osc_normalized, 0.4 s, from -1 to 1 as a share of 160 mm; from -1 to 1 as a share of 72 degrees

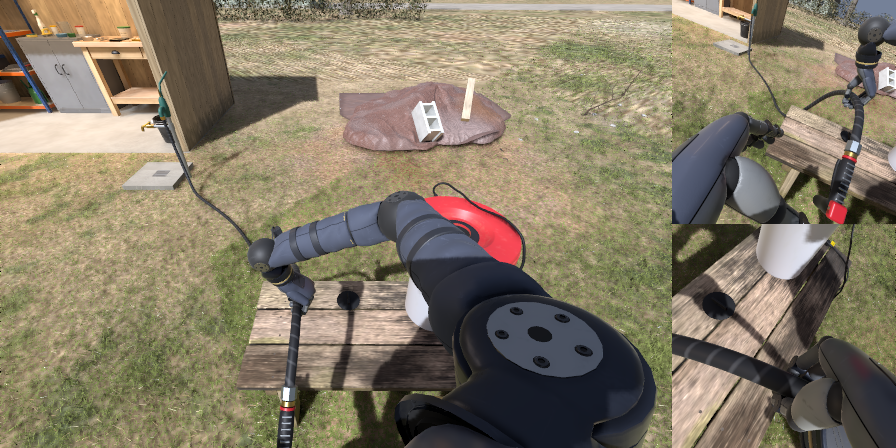R 531 -316 677, 26 16 -95, -64 -71 -29, 0, tips 16 44 123, 20 53 124, 5 41 122, -12 46 121, -29 55 109. L 317 71 747, -10 -80 -59, -99 15 -4, 96, tips 15 12 123, 21 -106 124, 4 -106 125, -13 -107 122, -28 -104 102. Head -45 39. Camera 113 -61 1338, 55 -55 -63, -70 -71 0

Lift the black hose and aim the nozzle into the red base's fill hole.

[-0.012, 0.034, 0.111, -0.002, -0.007, 0.055, 1.00, 0.000, 0.000, 0.000, 0.000, 0.000, 0.000, 0.000, 0.000, 0.000, 0.000, 0.000, 0.000, 0.000, 0.000, 0.000, 0.056, 0.023, 0.079, 0.006, 0.006, -0.011, -0.69, 0.000, -0.073, 0.007, 0.000, 0.070, 0.007, 0.000, 0.077, 0.000, 0.000, 0.077, 0.000, 0.000, 0.056, 0.025, 0.000, 0.000]
